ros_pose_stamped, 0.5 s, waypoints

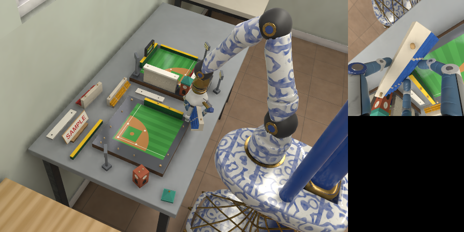R 387 -66 918, 1 -1 -100, 87 49 0, 58, tips 0 -41 142, 29 20 140, -28 19 140. Base. Camera 157 851 1934, 22 -63 -74, -89 -44 12
pose: {position: {x: 0.3869, y: -0.0657, z: 0.9182}, orientation: {x: 0.507, y: 0.862, z: -0.001, w: 0.006}}
gripper: {position: 0.0575}
thumb: {thumb_x: 0.0000, thumb_y: -0.0412, thumb_z: 0.1422}
index: {index_x: 0.0287, index_y: 0.0202, index_z: 0.1404}
middle: {middle_x: -0.0281, middle_y: 0.0193, middle_z: 0.1401}
base: {forward: 0.0000, left: 0.0000, turn_left: 0.000}

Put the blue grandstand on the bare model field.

pose: {position: {x: 0.4653, y: -0.0250, z: 0.9433}, orientation: {x: 0.148, y: 0.989, z: 0.000, w: 0.004}}
gripper: {position: 0.0413}
thumb: {thumb_x: 0.0000, thumb_y: -0.0324, thumb_z: 0.1399}
index: {index_x: 0.0258, index_y: 0.0146, index_z: 0.1390}
middle: {middle_x: -0.0260, middle_y: 0.0148, middle_z: 0.1390}
